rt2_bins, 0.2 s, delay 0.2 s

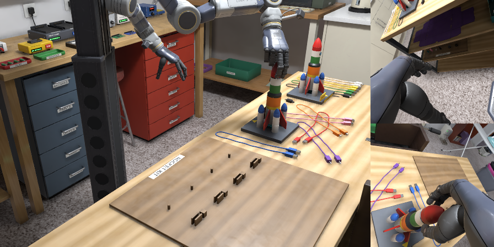R 551 -97 1019, -1 0 -100, 22 -98 0, 38, tips 14 20 124, 25 73 126, 6 72 125, -10 41 56, -22 42 51. L 125 255 856, 0 0 -100, -100 0 0, 96, tips 15 12 123, 21 -106 124, 4 -106 125, -13 -107 122, -28 -104 102. Base. Camera 417 -1309 1428, -13 88 -45, 99 14 -1

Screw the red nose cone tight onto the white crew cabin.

0 128 128 128 128 128 204 142 128 128 128 127 128 128 128 128 128 128 128 128 128 128 130 128 128 128 128 128 128 0 128 128 128 128 128 128 128 128 128 128 128 128 128 128 128 128 128 128
